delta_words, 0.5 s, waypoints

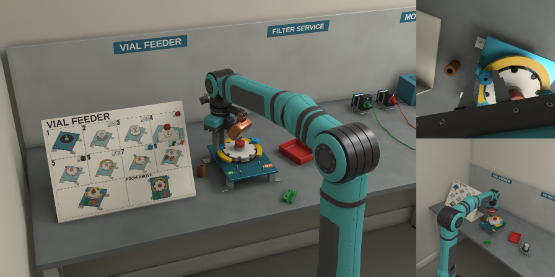R 55 922 1442, 0 100 0, 62 0 79, 25. Camera 1012, 1 53 85, 100 -2 0

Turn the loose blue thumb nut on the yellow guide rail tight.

R right 1 near 1 cw 12 open 15
